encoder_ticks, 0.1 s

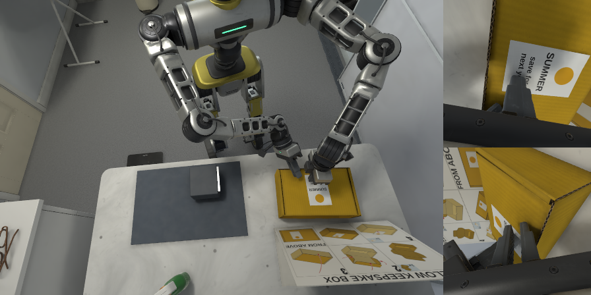R joints 71 -4 -118 81 12 -69 20, 496 106 100, 81 17 -56, -55 -11 -83, 11. L joints 83 28 -111 77 84 -58 -56, 529 151 96, 14 -4 -99, 94 -31 14, 0. Torso joints 447. Base. Camera 656 -168 910, -40 4 -91, 29 95 -8
2856,2000,711,2968,2183,1266,2273,11,2998,2370,784,2925,3009,1384,1414,0,447,0,0,2048

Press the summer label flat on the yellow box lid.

2850,1998,709,2953,2187,1278,2271,13,3007,2372,793,2923,3023,1366,1402,0,446,0,0,2048
